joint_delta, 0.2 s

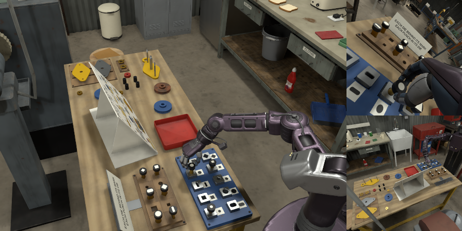R joints 90 37 -104 79 120 -48 -46, 554 -81 894, -2 1 -100, 27 96 0, 22, tips 13 21 104, 20 57 105, 5 55 105, -8 35 48, -18 35 43. Torso joints 628. Base. Camera -82 446 1843, 63 -43 -65, -57 -83 1

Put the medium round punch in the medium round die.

R493500500500497505498485t502517496i498490498m500493498r500499501l500499501 B500500500
